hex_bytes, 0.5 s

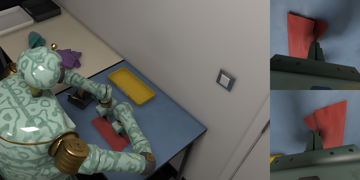R 0 1244 847, 1 99 11, -77 8 -63, 2. L -76 1243 936, 13 99 -5, 76 -7 64, 2. Base. Camera 1282, 4 73 68, 100 -5 0

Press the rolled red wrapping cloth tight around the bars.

7EF99778BAA78077C9FFE7F2668789553813853FFF800800800
